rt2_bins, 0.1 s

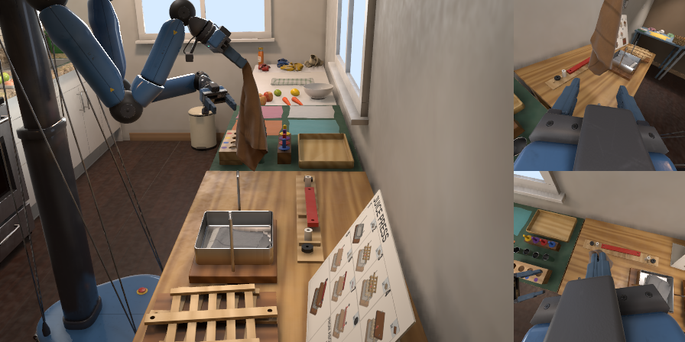R 565 -53 461, 72 16 -68, 34 -93 13, 2. L 483 165 260, 47 -84 -27, -87 -49 0, 70. Base. Camera 649 -1468 709, -3 92 -40, 100 2 -3

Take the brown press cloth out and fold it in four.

0 127 127 128 126 128 140 254 129 129 128 128 129 125 64 128 128 128
